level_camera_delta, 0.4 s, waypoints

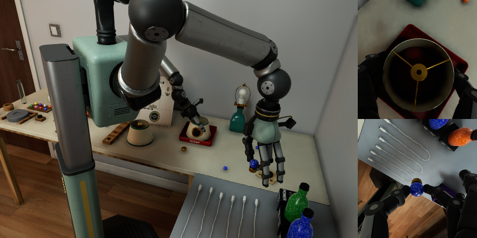R 236 451 588, -1 100 0, 37 0 -93, 20, tips 0 -21 144, 23 78 145, 0 17 146, -23 77 145. L 152 746 1310, 55 82 16, 28 0 -96, 109, tips 0 65 145, 23 -57 147, 0 -61 146, -23 -64 146. Base. Camera 826, 2 48 88, 100 -5 0

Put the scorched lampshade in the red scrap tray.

R500500500500500500486t500515494i500500500m500479491r500501500 L500502500500498500485t500500500i500500500m500501500r500501500 B500500500
